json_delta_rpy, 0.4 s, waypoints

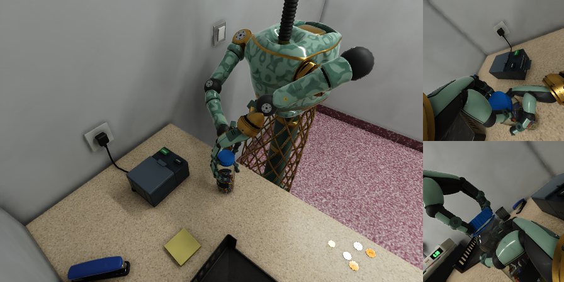R 440 214 1017, 3 100 0, 100 -3 1, 37, tips 15 17 103, 18 77 107, 4 57 105. L 440 191 1075, 1 0 -100, -95 30 -1, 40, tips 23 -14 104, 16 -68 105, 1 -65 105. Camera 730 561 1615, -38 -59 -71, -83 56 -2

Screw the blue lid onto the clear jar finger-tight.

{"right": {"position": {"x": -2.2, "y": 1.0, "z": -0.6}, "rotation": {"roll": 0.1, "pitch": 0.3, "yaw": 2.0}, "grip": 0.27, "thumb": {"thumb_x": -1.0, "thumb_y": 34.0, "thumb_z": -12.0}, "index": {"index_x": -1.1, "index_y": -14.2, "index_z": 1.2}, "middle": {"middle_x": -0.1, "middle_y": -10.1, "middle_z": -3.2}}, "left": {"position": {"x": -1.1, "y": -2.5, "z": -0.1}, "rotation": {"roll": -0.1, "pitch": 0.3, "yaw": -1.6}, "grip": 0.31, "thumb": {"thumb_x": -15.1, "thumb_y": -41.0, "thumb_z": -17.9}, "index": {"index_x": 2.0, "index_y": 32.0, "index_z": -10.0}, "middle": {"middle_x": 3.5, "middle_y": 16.9, "middle_z": -5.9}}}
